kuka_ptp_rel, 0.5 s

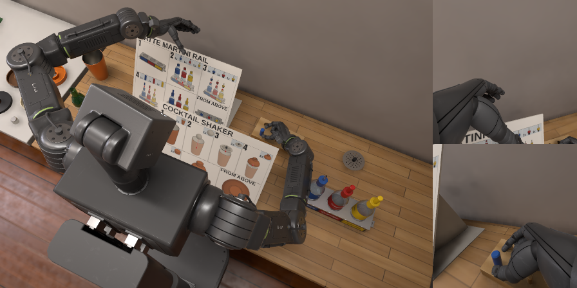R joints 17 29 -23 70 87 -42 -8, 541 -171 61, -7 74 -67, 100 8 -1, 16, tips 13 20 105, 13 59 105, 5 36 62, -8 34 56, -18 33 50. L joints 76 60 -77 102 90 -33 55, 583 148 374, 0 -76 -65, -100 0 0, 81, tips 13 10 103, 18 -89 104, 3 -90 105, -11 -90 102, -23 -88 86. Torso joints 852. Base. Camera -84 -248 1243, 38 17 -91, 41 -91 0

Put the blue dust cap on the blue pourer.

R: PTP_REL {A1 -0.05, A2 -0.91, A3 -0.30, A4 -0.68, A5 -0.32, A6 0.63, A7 -0.47}
R: GRIP(15.0)
R: SET_index({index_x 0.1, index_y -1.4, index_z -0.4})
